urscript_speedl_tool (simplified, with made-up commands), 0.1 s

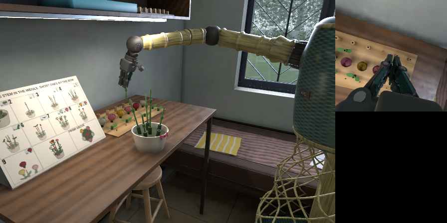R -239 325 1339, -32 93 18, 48 -1 88, 4. Camera 493, 1 34 94, 100 -2 0

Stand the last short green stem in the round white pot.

speedl(in_tool([-0.165, -0.121, -0.130, -0.01, 0.07, 0.00]), a=5)
rq_move(255)
